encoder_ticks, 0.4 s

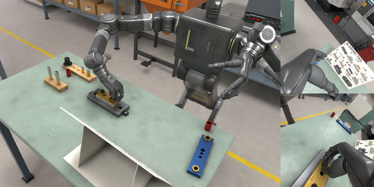R joints 83 55 -94 86 123 -70 -80, 444 -241 67, 0 0 -100, -20 98 0, 19, tips 15 30 125, 24 65 126, 6 63 126, -10 40 66, -21 39 60. L joints 68 59 -25 138 68 -103 144, 405 215 370, 57 -68 -47, -55 -73 40, 96, tips 15 12 123, 21 -106 124, 4 -106 125, -13 -107 122, -28 -104 102. Torso joints 347. Base. Camera 1087 369 816, -63 -45 -63, -61 79 5
2992,2673,979,3029,3451,1257,1137,19,15,30,125,24,65,126,6,63,126,-10,40,66,-21,39,60,2826,2720,1766,3622,2826,877,3690,96,15,12,123,21,-106,124,4,-106,125,-13,-107,122,-28,-104,102,347,0,0,2048

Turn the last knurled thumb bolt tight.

2989,2695,979,3060,3438,1297,1192,14,15,30,125,24,56,125,6,62,125,-10,40,66,-21,39,59,2826,2720,1766,3623,2826,876,3691,96,15,12,123,21,-106,124,4,-106,125,-13,-107,122,-28,-104,102,346,0,0,2048
